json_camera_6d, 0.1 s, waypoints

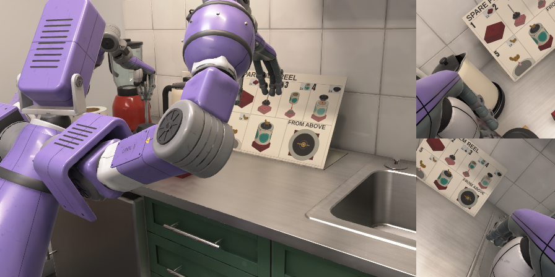R 94 -93 901, 4 96 29, 64 -25 73, 96, tips 15 -12 123, 21 106 124, 4 106 125, -13 107 122. L -206 -139 1402, 4 96 28, -74 22 -63, 0, tips 16 -38 124, 24 -53 126, 6 -53 126, -10 -42 56. Base. Camera 482, -4 -96 -29
{"right": {"position": [0.094, -0.093, 0.901], "rotation": [-0.769, -0.155, 0.620, 0.637, -0.246, 0.730], "gripper": 0.096, "thumb": [0.015, -0.012, 0.123], "index": [0.021, 0.106, 0.124], "middle": [0.004, 0.106, 0.125], "ring": [-0.013, 0.107, 0.122]}, "left": {"position": [-0.206, -0.139, 1.402], "rotation": [0.669, 0.186, -0.720, -0.743, 0.216, -0.634], "gripper": 0.000, "thumb": [0.016, -0.038, 0.124], "index": [0.024, -0.053, 0.126], "middle": [0.006, -0.053, 0.126], "ring": [-0.010, -0.042, 0.056]}, "base": [0.000, 0.000, 0.000]}

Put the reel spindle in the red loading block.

{"right": {"position": [0.094, -0.093, 0.900], "rotation": [-0.770, -0.156, 0.619, 0.637, -0.246, 0.730], "gripper": 0.096, "thumb": [0.015, -0.012, 0.123], "index": [0.021, 0.106, 0.124], "middle": [0.004, 0.106, 0.125], "ring": [-0.013, 0.107, 0.122]}, "left": {"position": [-0.156, -0.127, 1.353], "rotation": [0.671, 0.193, -0.716, -0.741, 0.223, -0.634], "gripper": 0.000, "thumb": [0.016, -0.047, 0.122], "index": [0.023, -0.048, 0.124], "middle": [0.006, -0.049, 0.124], "ring": [-0.010, -0.042, 0.056]}, "base": [0.000, 0.000, 0.000]}
